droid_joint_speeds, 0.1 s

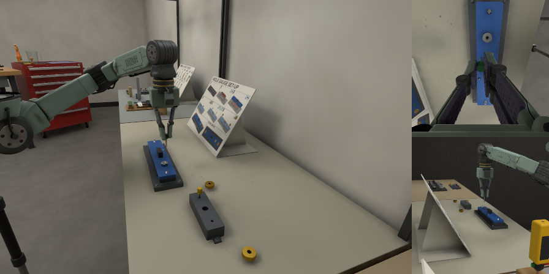R joints -34 109 72 100 67 103 27, 661 -161 943, 0 0 -100, -99 17 0, 10. Torso joints 544. Camera 425 -815 1206, 47 80 -37, 86 -50 2

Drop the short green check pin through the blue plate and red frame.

[-0.55, -0.14, -0.10, 0.21, 0.06, 0.06, 0.34, 1.00, 0.000]
